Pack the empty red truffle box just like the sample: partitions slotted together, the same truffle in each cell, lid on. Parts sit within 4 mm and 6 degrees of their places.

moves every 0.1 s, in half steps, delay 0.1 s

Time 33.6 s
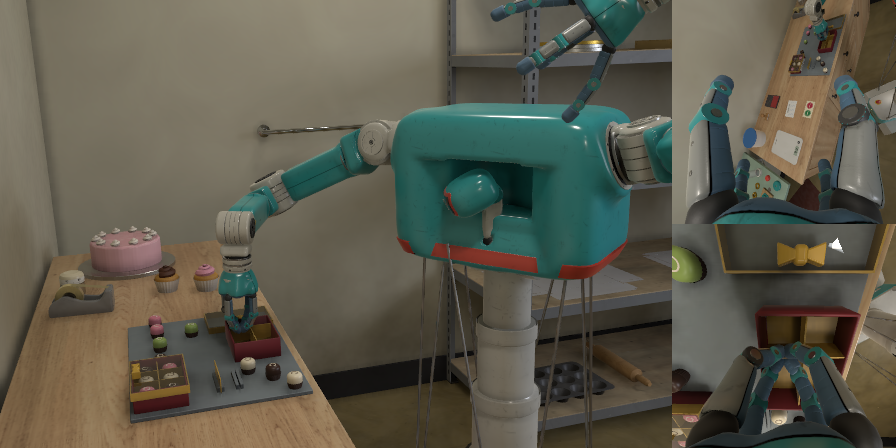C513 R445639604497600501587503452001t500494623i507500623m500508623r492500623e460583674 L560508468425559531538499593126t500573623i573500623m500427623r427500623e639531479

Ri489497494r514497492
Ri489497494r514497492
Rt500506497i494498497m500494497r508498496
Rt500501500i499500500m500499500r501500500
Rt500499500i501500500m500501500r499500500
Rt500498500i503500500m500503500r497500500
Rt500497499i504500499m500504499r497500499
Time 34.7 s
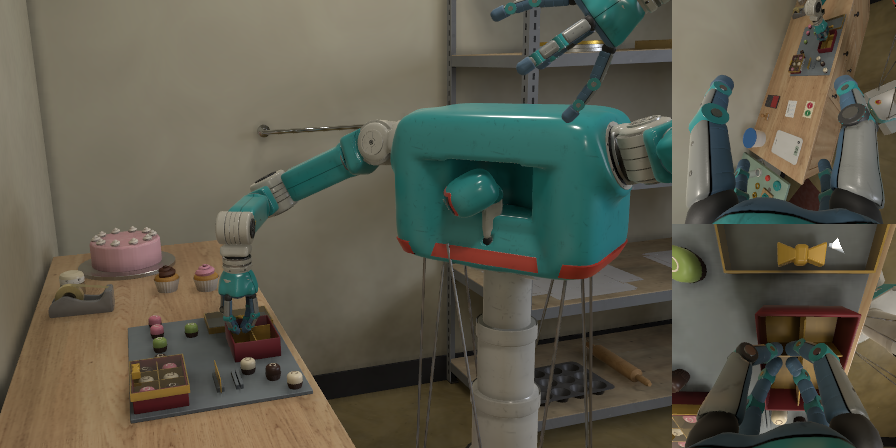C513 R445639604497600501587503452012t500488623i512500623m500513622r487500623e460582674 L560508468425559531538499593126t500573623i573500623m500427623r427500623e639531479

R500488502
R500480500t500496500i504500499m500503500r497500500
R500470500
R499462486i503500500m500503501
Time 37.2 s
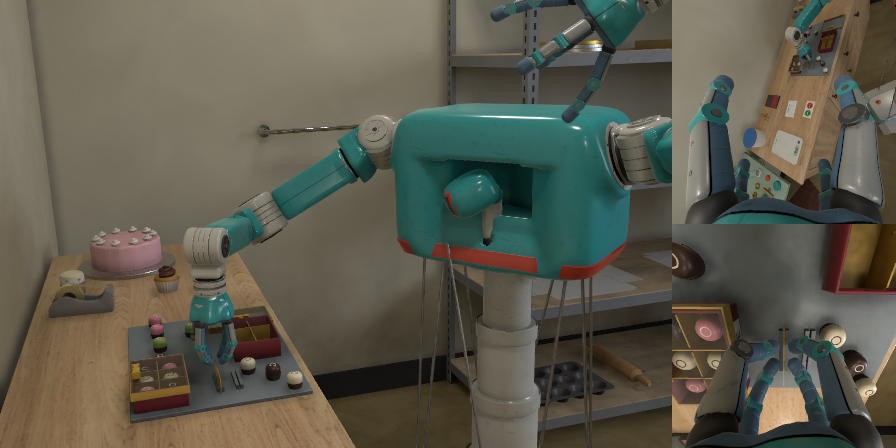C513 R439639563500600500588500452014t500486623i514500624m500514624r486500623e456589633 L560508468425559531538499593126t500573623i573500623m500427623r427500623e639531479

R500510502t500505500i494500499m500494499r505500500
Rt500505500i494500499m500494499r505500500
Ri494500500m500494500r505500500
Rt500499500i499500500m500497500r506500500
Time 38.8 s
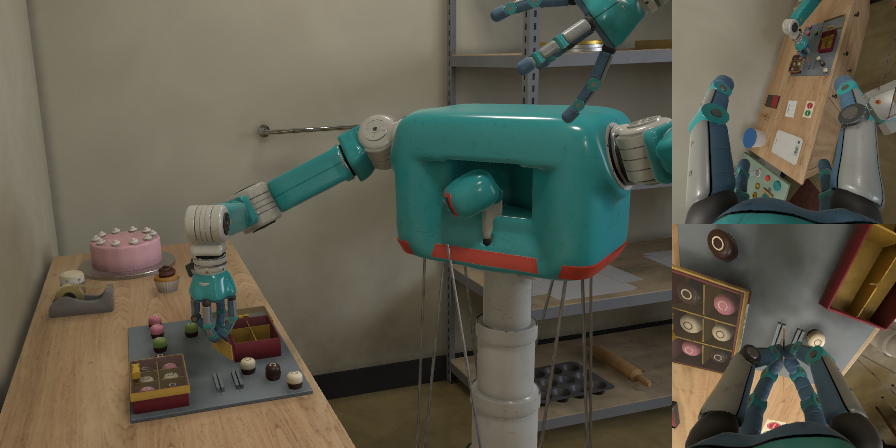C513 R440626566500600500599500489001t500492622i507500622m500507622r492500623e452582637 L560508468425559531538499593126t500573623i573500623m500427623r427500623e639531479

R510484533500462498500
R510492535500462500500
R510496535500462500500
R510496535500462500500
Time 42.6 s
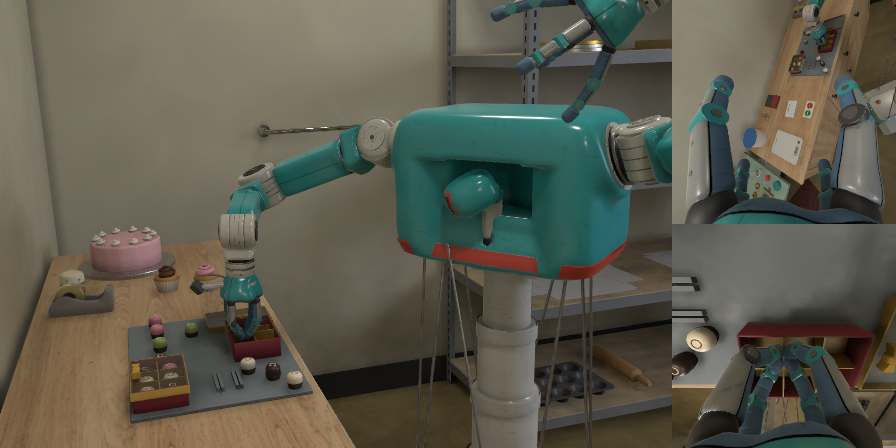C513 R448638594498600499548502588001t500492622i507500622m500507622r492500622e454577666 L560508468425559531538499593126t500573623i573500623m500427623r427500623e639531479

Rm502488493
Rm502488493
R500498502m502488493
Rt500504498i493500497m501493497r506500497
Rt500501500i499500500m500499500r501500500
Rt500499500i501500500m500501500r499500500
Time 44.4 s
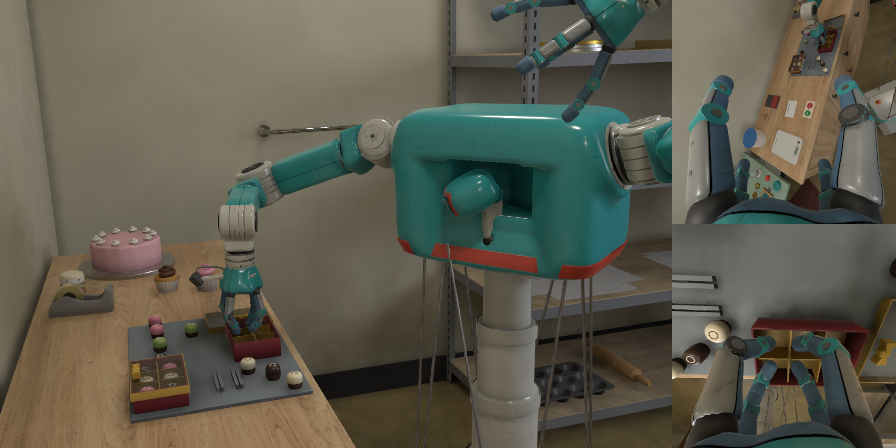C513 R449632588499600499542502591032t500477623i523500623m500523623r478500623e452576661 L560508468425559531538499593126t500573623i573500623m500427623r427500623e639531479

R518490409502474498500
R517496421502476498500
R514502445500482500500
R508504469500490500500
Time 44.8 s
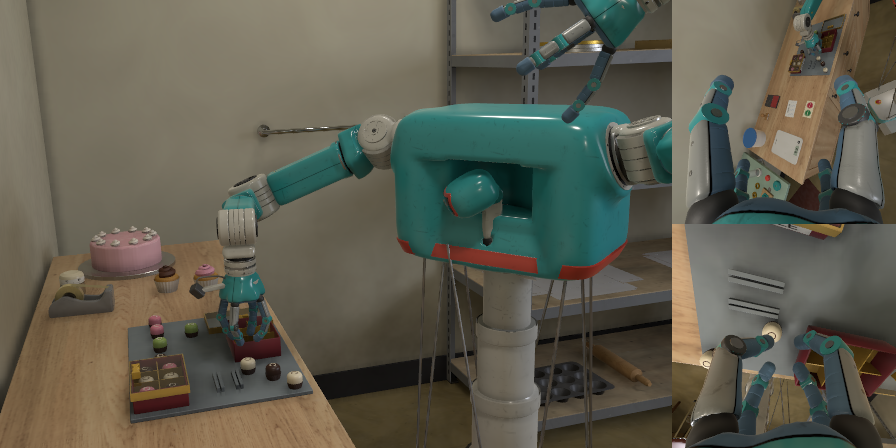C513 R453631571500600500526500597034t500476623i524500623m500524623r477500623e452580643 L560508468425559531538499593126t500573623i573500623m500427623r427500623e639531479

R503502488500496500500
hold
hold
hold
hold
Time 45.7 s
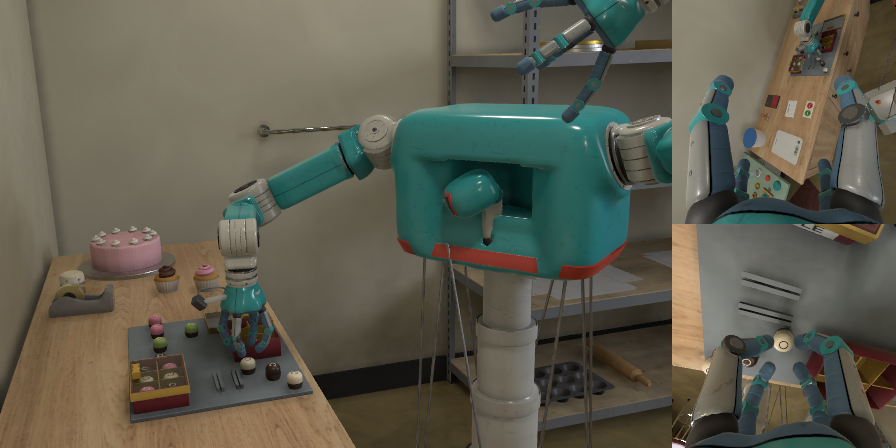C513 R453637570500600500524500597034t500476623i524500623m500524623r477500623e453583641 L560508468425559531538499593126t500573623i573500623m500427623r427500623e639531479

R502536502t500505500i495500500m500496500
R500526502t500505500r505500500
R500510502t500505500i495500500m500496500r505500500
Rt500505500i495500500m500496500r502500500
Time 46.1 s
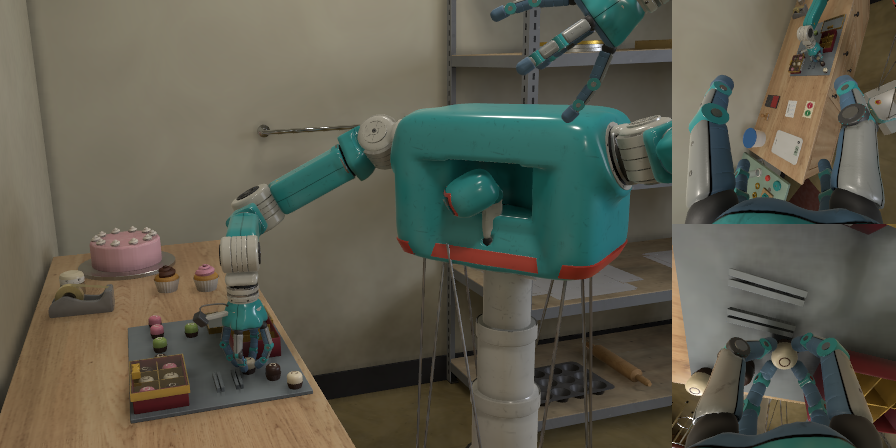C513 R453643570500600500524500597026t500481623i520500623m500521623r480500623e454585642 L560508468425559531538499593126t500573623i573500623m500427623r427500623e639531479

Rt500503498i496500498m500496498r504500498
Rt500503498i495500497m500495498r505500497
hold
hold
R502480500500502500500
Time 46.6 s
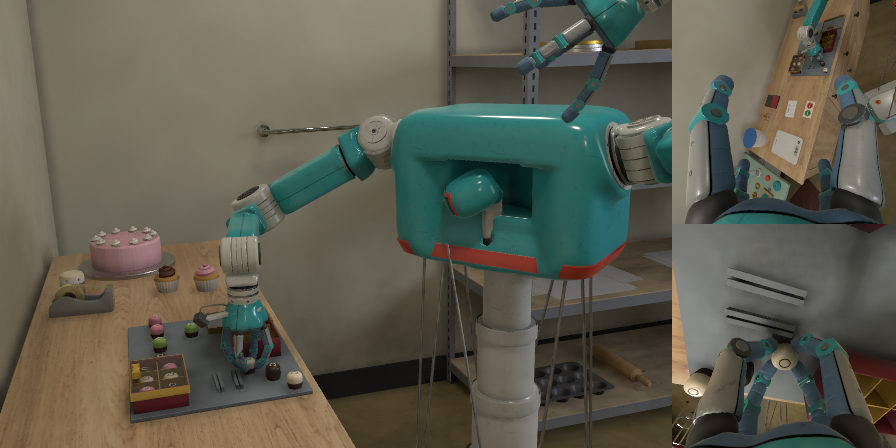C513 R453643570500600500524500597025t500482623i519500623m500520623r481500623e454585642 L560508468425559531538499593126t500573623i573500623m500427623r427500623e639531479

R500460504500506500500
R495442520500510500500
R491436543500516500500
R485454573500520500500
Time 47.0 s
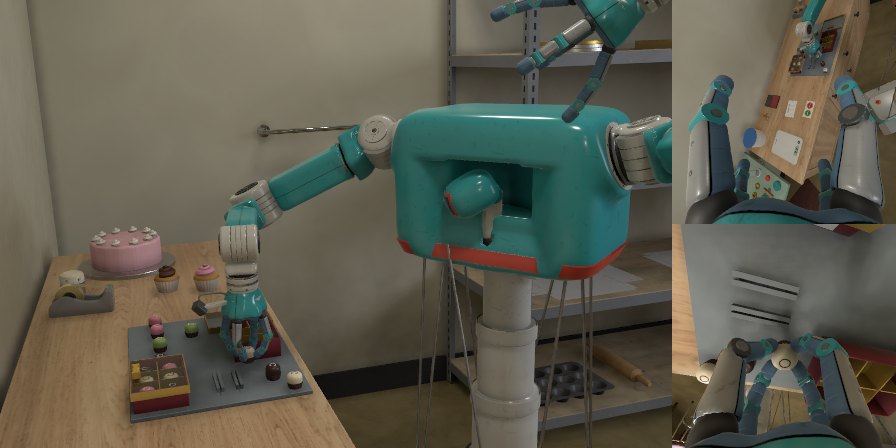C513 R452634573500600500530500595025t500482623i519500623m500520623r481500623e452580647 L560508468425559531538499593126t500573623i573500623m500427623r427500623e639531479

R480482594500520500500
R478496596500520500500e510476592
R480500588500518500500e513474581
R488506565500514500500
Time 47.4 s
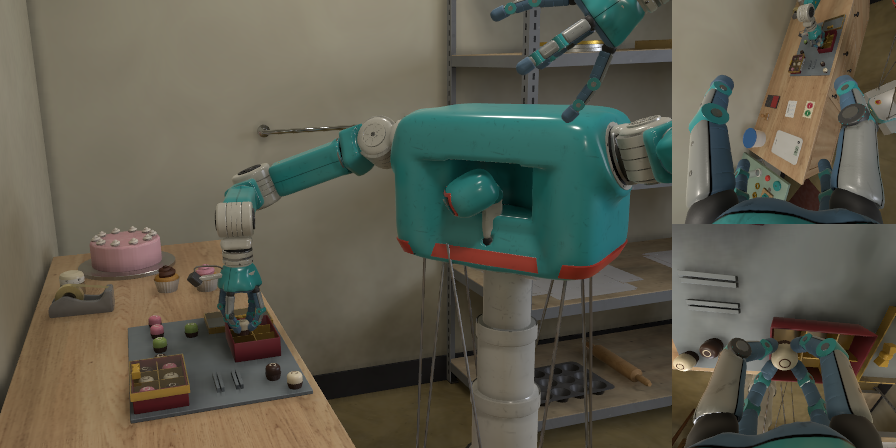C513 R448631592500600500544501590025t500482623i519500623m500520623r481500623e453574666 L560508468425559531538499593126t500573623i573500623m500427623r427500623e639531479

R493508539502508500500
R497506518
R498500506500502500500
hold
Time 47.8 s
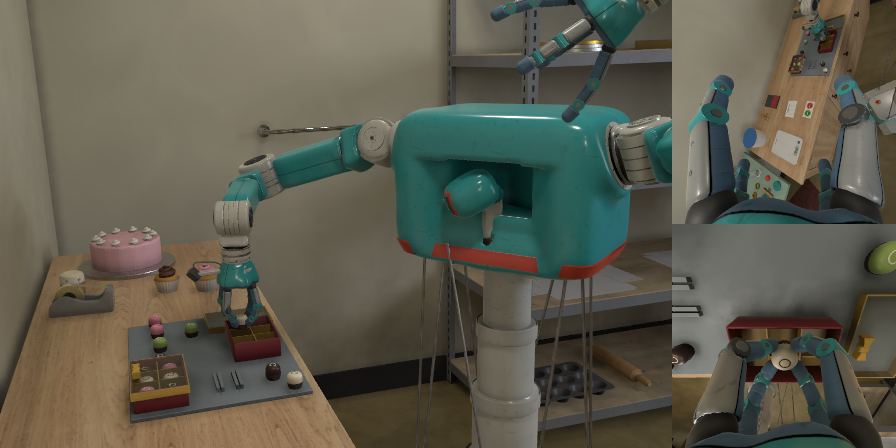C513 R446632599500600500548500588025t500482623i519500623m500520623r481500623e454572671 L560508468425559531538499593126t500573623i573500623m500427623r427500623e639531479

hold
hold
hold
R502510500
R502522500
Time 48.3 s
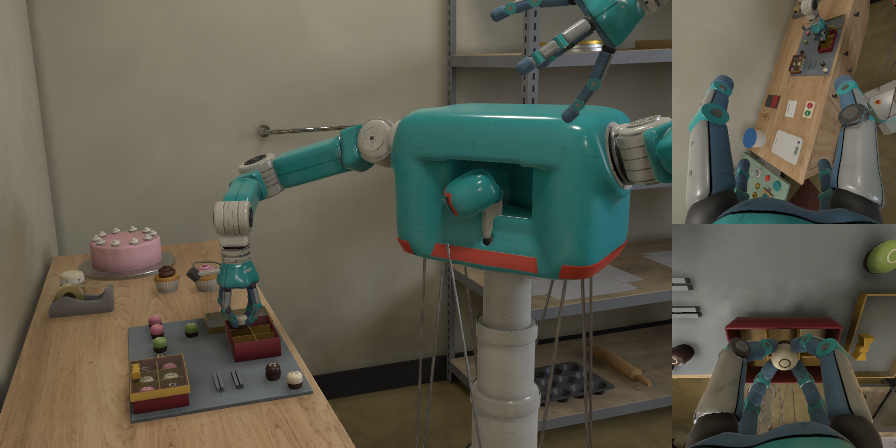C513 R446633599500600500549500587025t500482623i519500623m500520623r481500623e454572671 L560508468425559531538499593126t500573623i573500623m500427623r427500623e639531479

R500522502
R500514502t500502499i497500499m500497498r503500499
R500506500t500501500i499500500m500499500r501500500
Rt500499500i501500500m500501500r499500500
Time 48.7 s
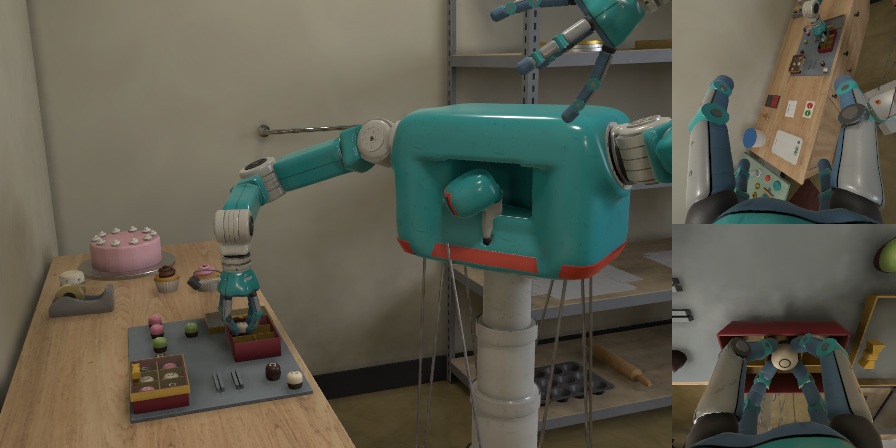C513 R446637599500600500549500587025t500482623i519500623m500520623r481500623e455574670 L560508468425559531538499593126t500573623i573500623m500427623r427500623e639531479

Rt500498500i502500500m500502500r498500500
Rt500497500i503500500m500503500r497500500
Rm500502500
Rm500501500r499500500
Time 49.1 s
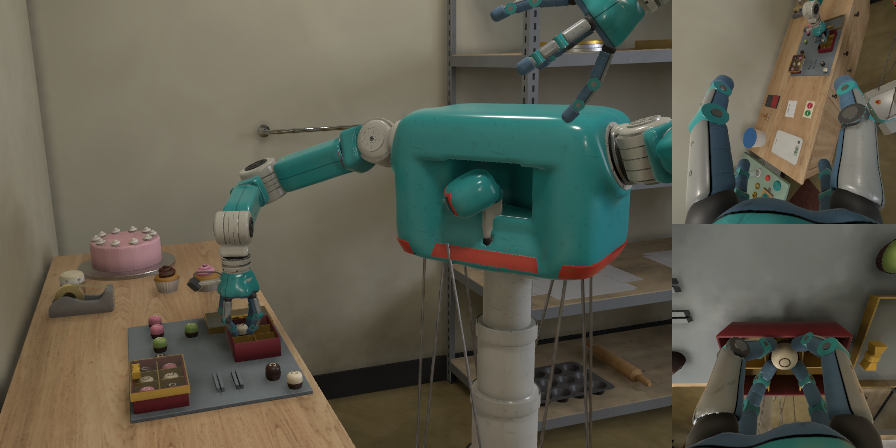C513 R446637599500600500549500587029t500479623i521500623m500522623r479500623e455574670 L560508468425559531538499593126t500573623i573500623m500427623r427500623e639531479

Ri501500500
Rr501500500
hold
Rm500499500
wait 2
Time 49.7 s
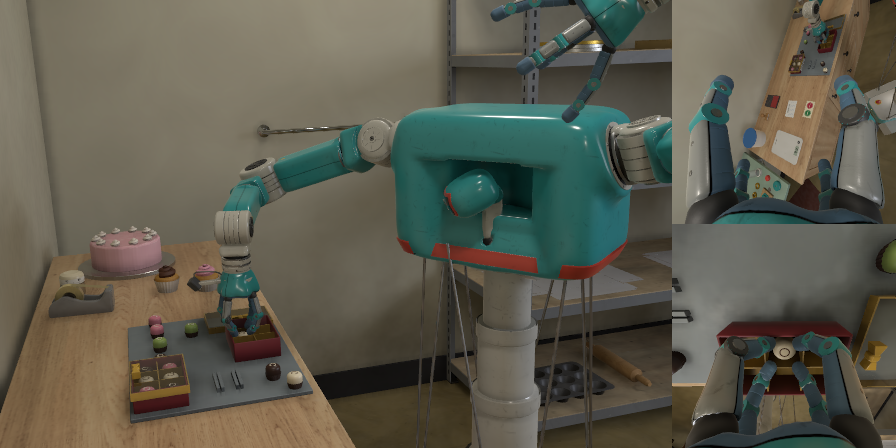C513 R446637599500600500549500587031t500478623i522500623m500522623r479500623e455574670 L560508468425559531538499593126t500573623i573500623m500427623r427500623e639531479

R502498502
hold
Rt500499500
Rm500501500
R500496502
R500484500500498500500
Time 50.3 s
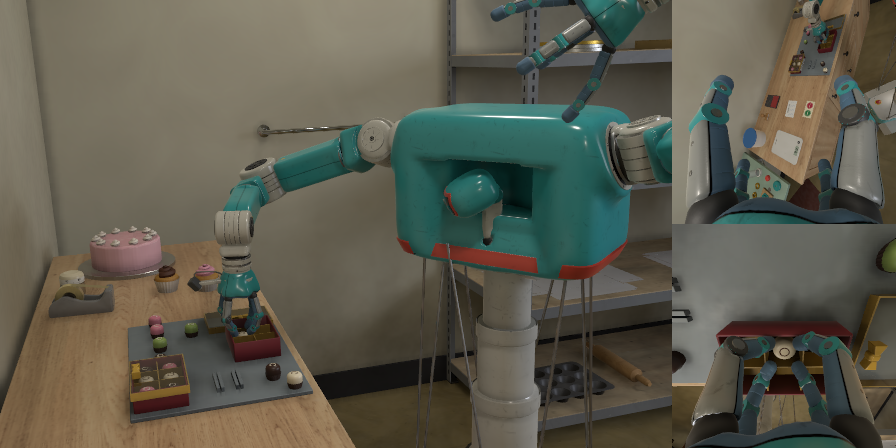C513 R446637599500600500549500587031t500478623i522500623m500522623r479500623e455574670 L560508468425559531538499593126t500573623i573500623m500427623r427500623e639531479

R504470494t500499500i501500500m500501500r498500500
R516468471500496500500m500501500
R528476446500494500500r498500500
R539486427500492500500i501500500
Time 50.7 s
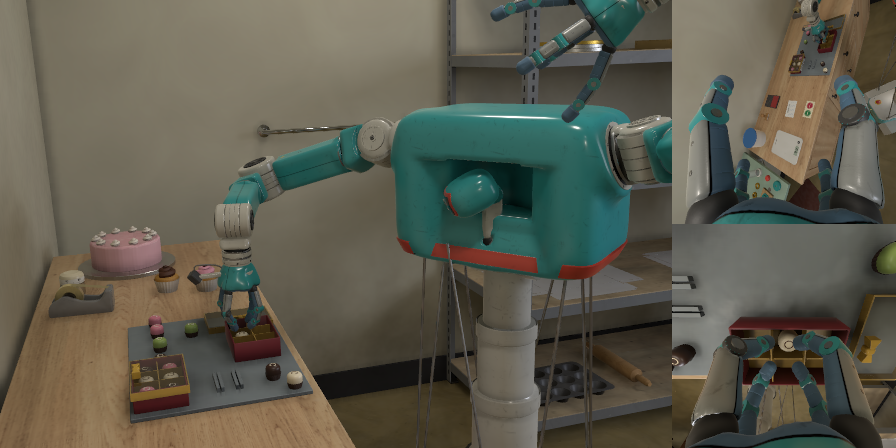C513 R449632595500600500547500589033t500477623i523500623m500523623r478500623e453575665 L560508468425559531538499593126t500573623i573500623m500427623r427500623e639531479

R543492419500492500500
R544494415500492500500
R546494415500492500500
R543496421500492500500
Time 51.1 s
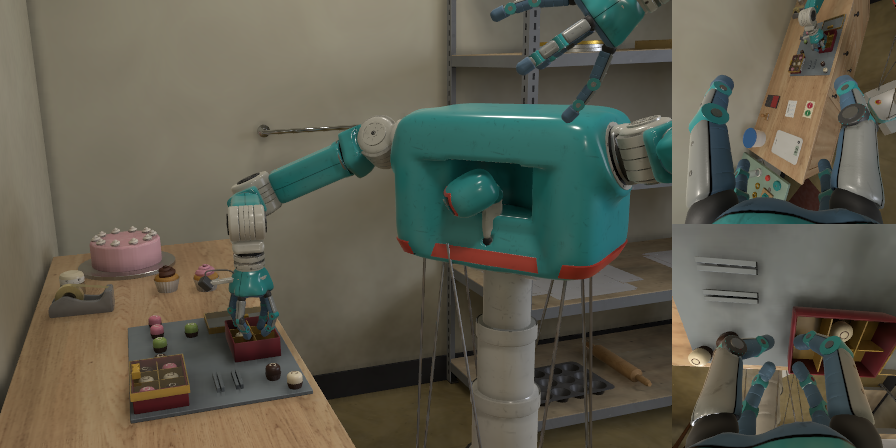C513 R458631577500600500541500591033t500477623i523500623m500523623r477500623e452582646 L560508468425559531538499593126t500573623i573500623m500427623r427500623e639531479

R538498431498492500500
R527502452
R518504471500498500500
R509502487500498500500
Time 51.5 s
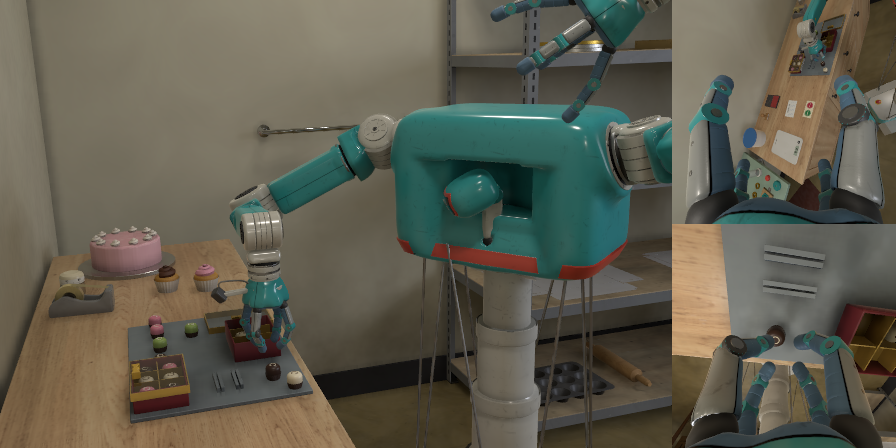C513 R465632563500600500537500593033t500477623i523500623m500523623r477500623e454585634 L560508468425559531538499593126t500573623i573500623m500427623r427500623e639531479

hold
R500498500
hold
hold
R500510502
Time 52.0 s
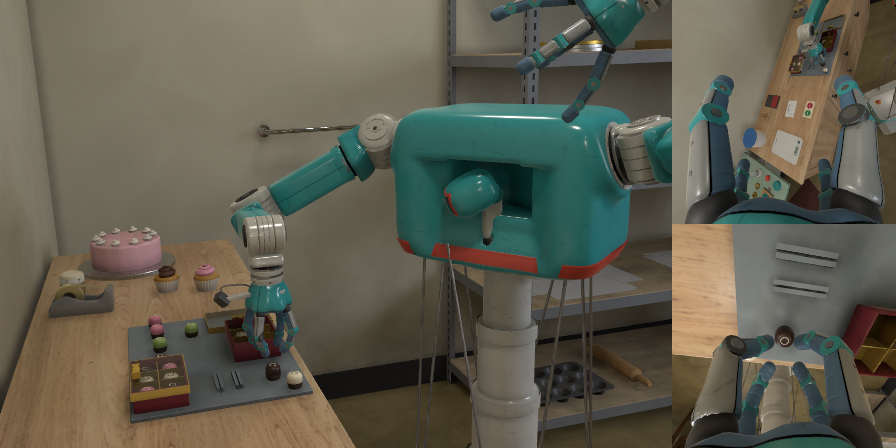C513 R465632562500600500536500593033t500477623i523500623m500523623r477500623e454585633 L560508468425559531538499593126t500573623i573500623m500427623r427500623e639531479

R500524504
R500536504
R502542502t500505500i496500500m500497500r504500500
R502536502m500496500
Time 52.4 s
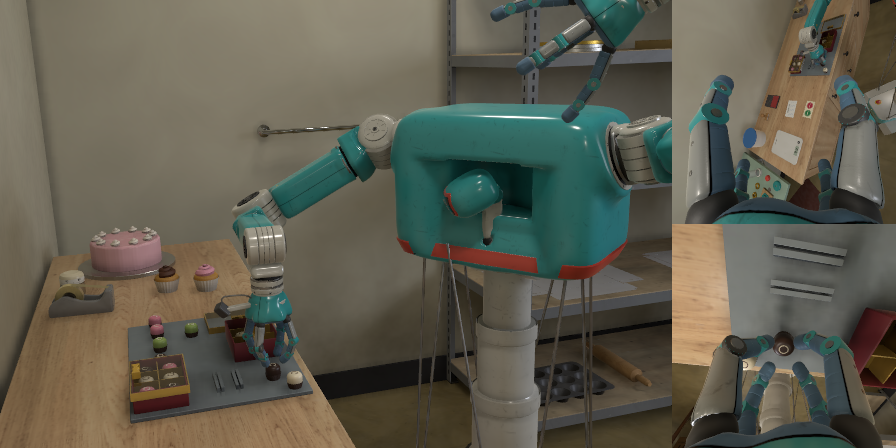C513 R465640562500600500536500593032t500477623i523500623m500523623r477500623e456588634 L560508468425559531538499593126t500573623i573500623m500427623r427500623e639531479

R502526502t500506500i496500500r504500500
R500512502t500506500i495500500m500496500r505500500
Rt500501499i495500500m500501500r502500500
Rt500503498i497500498m500496498r503500498
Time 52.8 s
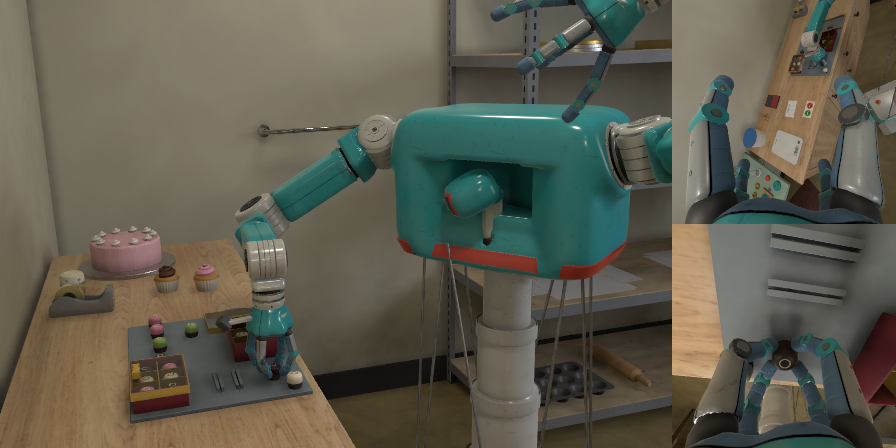C513 R465643562500600500536500593026t500482624i519500624m500521623r480500624e457589634 L560508468425559531538499593126t500573623i573500623m500427623r427500623e639531479

Rt500504497i495500497m500494497r505500497
Ri496500498m500494498r505500498
Rt500504499
R500494502
R500480502
R500462504500502502500
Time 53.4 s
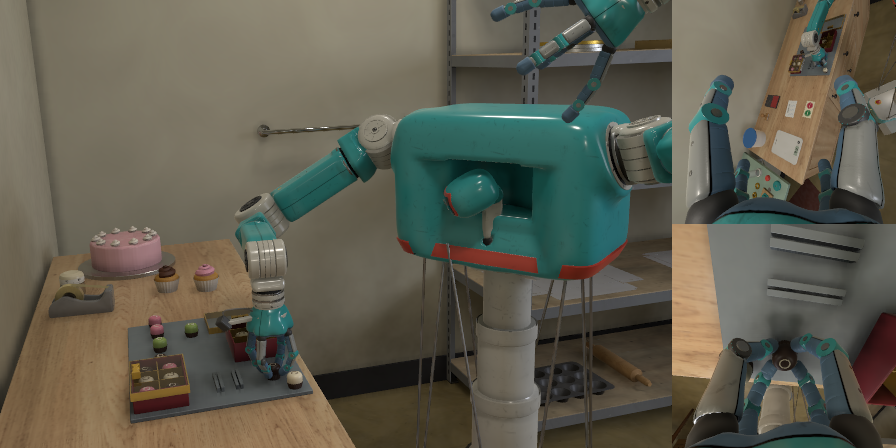C513 R465643563500600500536500593024t500482623i519500623m500520623r481500623e456589634 L560508468425559531538499593126t500573623i573500623m500427623r427500623e639531479

R497442520500506502500
R493434541500508500500
R485454571500510498500
R482482591500510498500e494484593
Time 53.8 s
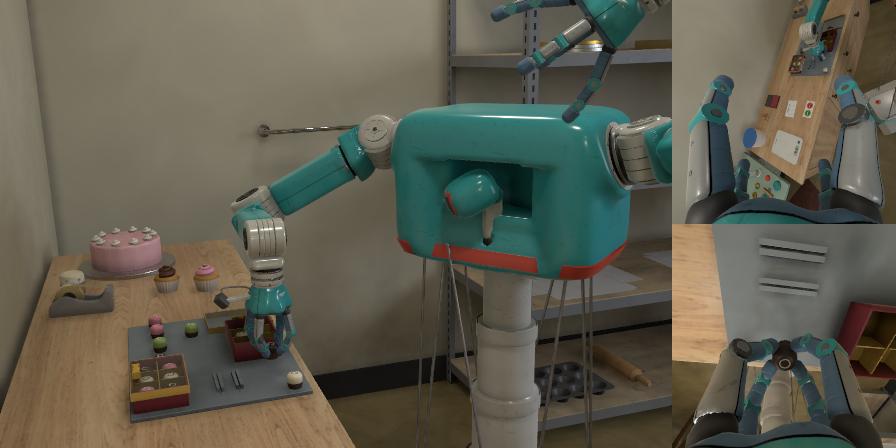C513 R464631569499600500540500591024t500482623i519500623m500520623r481500623e453583643 L560508468425559531538499593126t500573623i573500623m500427623r427500623e639531479

R482494595500510500500
R484500587500510500500
R488506563500506500500
R493510539500504500500
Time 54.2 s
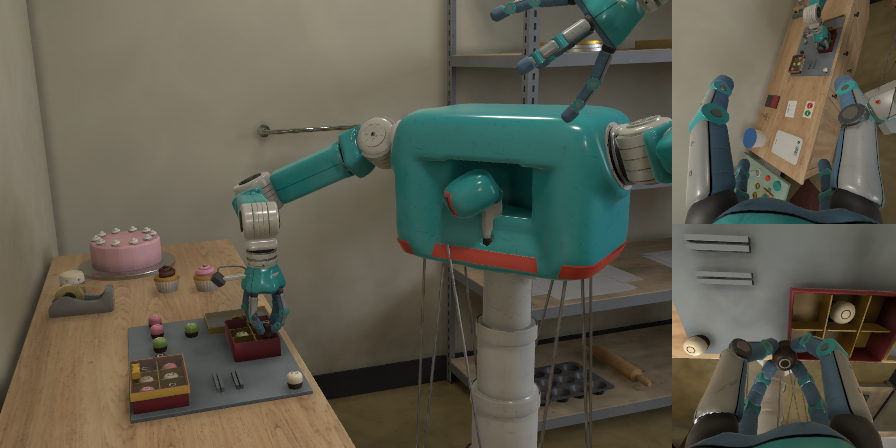C513 R460631588500600500547500588024t500482623i519500623m500520623r481500623e453578661 L560508468425559531538499593126t500573623i573500623m500427623r427500623e639531479

R497506516
hold
R500498502
hold
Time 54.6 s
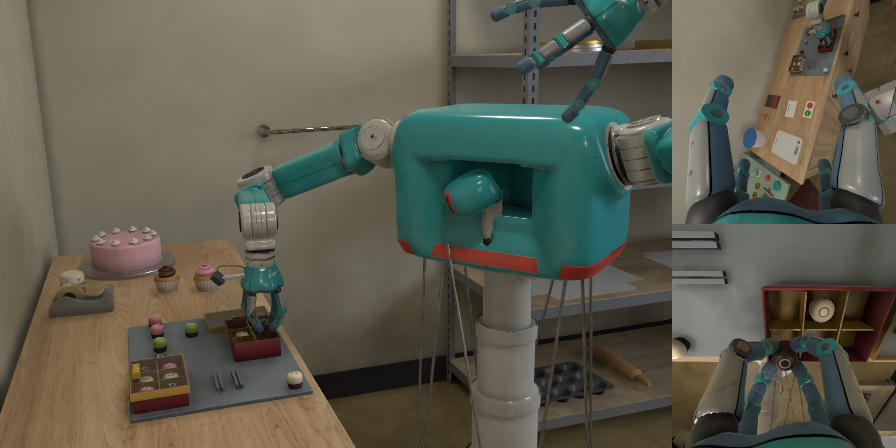C513 R459632592500600500548500588024t500482623i519500623m500520623r481500623e454578664 L560508468425559531538499593126t500573623i573500623m500427623r427500623e639531479

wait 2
R500510502
R500522504
R500522504
R502514502t500502499m500496499r503501499
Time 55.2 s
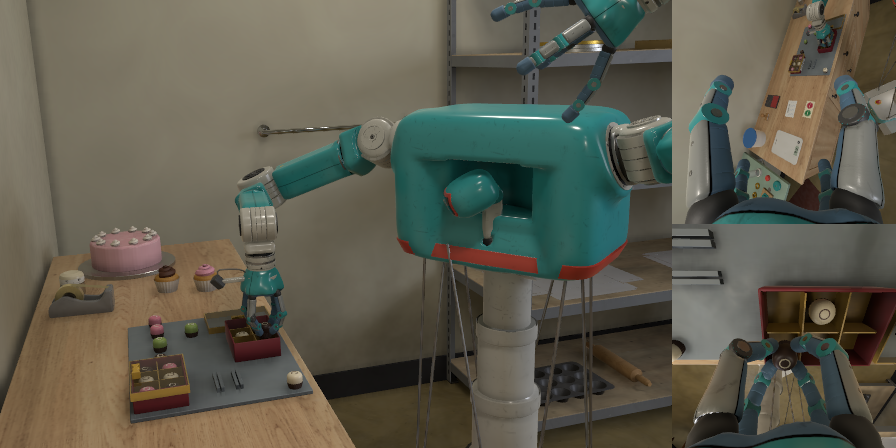C513 R459636592500600500548500588024t500482623i519500623m500520623r481500623e455579664 L560508468425559531538499593126t500573623i573500623m500427623r427500623e639531479

R502506500t500501500i499500500m500499500r501500500
Rt500499500i501500500m500501500r499500500
Rt500498500i502500500m500502500r498500500
Rt500497500i504500500m500503500r497500500
